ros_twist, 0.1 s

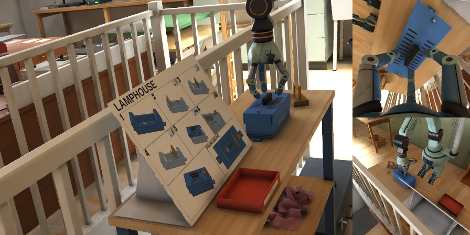R 467 96 114, -1 0 -100, 100 3 -1, 56, tips 0 -36 146, 31 18 147, -31 18 146. Base. Camera 12 1350 521, 50 -80 -33, -87 -48 -13

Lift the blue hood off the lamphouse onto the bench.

twist: {linear: {x: 0.001, y: -0.004, z: -0.046}, angular: {x: 0.00, y: 0.00, z: 0.00}}
gripper: {position: 0.056}
thumb: {thumb_x: 0.000, thumb_y: 0.000, thumb_z: 0.000}
index: {index_x: 0.000, index_y: 0.000, index_z: 0.000}
middle: {middle_x: 0.000, middle_y: 0.000, middle_z: 0.000}
cmd_vel: {linear: {x: 0.000, y: 0.000}, angular: {z: 0.00}}
